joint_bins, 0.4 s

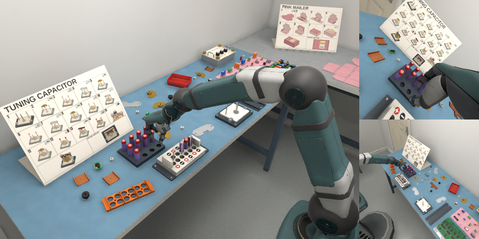R joints 7 23 101 20 -2, 650 -56 111, -1 -2 -100, 100 -9 -1, 14, tips 15 27 124, 16 67 125, 7 43 74. Torso joints 564. Base. Camera 183 582 797, 40 -69 -60, -85 -52 3

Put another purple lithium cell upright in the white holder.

112 154 98 131 133 35 128 128 128 128 128 128 128 128 128 128 128 128 128
